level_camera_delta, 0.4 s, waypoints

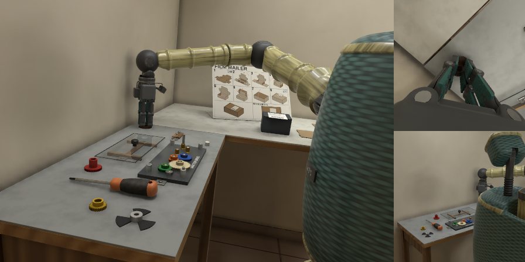R -182 266 1127, 1 100 0, 36 0 -93, 16. Base. Camera 293, 2 25 97, 100 -9 0

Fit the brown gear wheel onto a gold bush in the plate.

R500490500500499501484
